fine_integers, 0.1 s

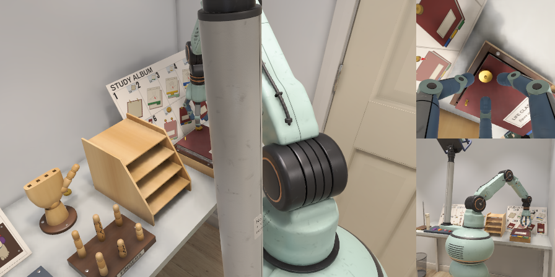R 507 -248 861, 0 0 -100, -98 -21 0, 39, tips 0 -28 146, 24 14 146, -24 14 147. Base. Camera -217 412 1482, 58 -57 -59, -69 -72 1
50671,-24787,86081,-24473,19674,4,3945,0,-2770,14619,2374,1396,14611,-2421,1392,14651,0,0,0

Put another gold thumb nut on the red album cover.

50670,-24787,90281,-25707,18032,6,4004,0,-2843,14629,2381,1411,14606,-2474,1410,14654,0,-2,0
